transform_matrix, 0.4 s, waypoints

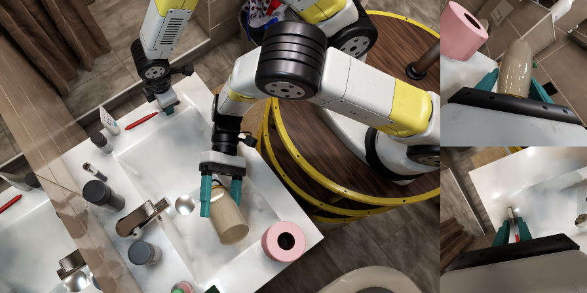R 477 -345 12, 0 0 -100, 9 100 0, 23. L 538 3 100, 64 76 -11, 65 -46 61, 74. Camera 601 91 974, -18 -25 -95, -81 58 0
right matrix: -0.996 0.089 -0.001 0.477 0.089 0.996 0.000 -0.345 0.001 0.000 -1.000 0.012; gripper: 0.023
left matrix: -0.415 0.647 0.640 0.538 0.460 -0.458 0.761 0.003 0.785 0.610 -0.107 0.100; gripper: 0.074

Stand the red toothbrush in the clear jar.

right matrix: -0.996 0.089 -0.002 0.477 0.089 0.996 0.001 -0.345 0.002 0.001 -1.000 0.011; gripper: 0.011
left matrix: -0.415 0.646 0.641 0.538 0.461 -0.458 0.760 0.003 0.785 0.610 -0.108 0.100; gripper: 0.071
